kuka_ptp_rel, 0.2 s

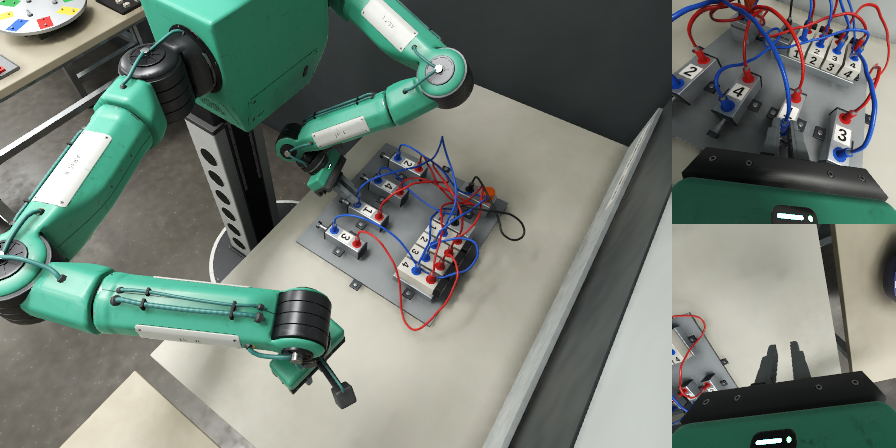R joints 90 69 -93 100 89 -86 38, 566 -440 214, 1 1 -100, -12 -99 -1, 20. L joints 84 -13 -131 124 47 -110 164, 345 -6 73, 73 21 -65, 28 -96 -1, 12. Torso joints 736. Base. Camera 731 -589 956, -35 45 -82, 80 60 -1

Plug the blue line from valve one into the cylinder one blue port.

R: PTP_REL {A1 -0.03, A2 -0.03, A3 -0.02, A4 -0.05, A5 -0.01, A6 0.03, A7 -0.02}
L: PTP_REL {A1 -1.31, A2 0.89, A3 0.38, A4 -0.25, A5 -1.31, A6 -0.94, A7 -1.13}
L: GRIP(0.0)
